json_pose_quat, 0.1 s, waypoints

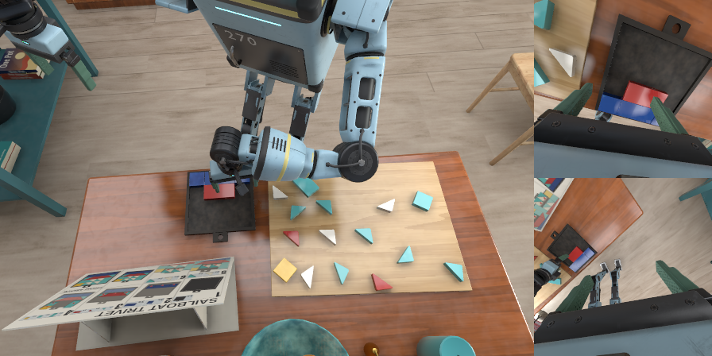R 461 -294 408, 0 0 -100, 0 -100 0, 110. L 425 63 79, 1 1 -100, 55 -83 0, 102. Camera 748 328 918, -40 -20 -89, -41 91 -2
{"right": {"position": [0.461, -0.294, 0.408], "rotation": [0.001, -1.000, 0.000, 0.000], "gripper": 0.110}, "left": {"position": [0.425, 0.063, 0.079], "rotation": [0.001, -0.957, -0.290, -0.007], "gripper": 0.102}}

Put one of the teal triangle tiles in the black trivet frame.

{"right": {"position": [0.461, -0.293, 0.408]}, "left": {"position": [0.402, 0.138, 0.080], "rotation": [0.004, -0.926, -0.377, -0.005]}}
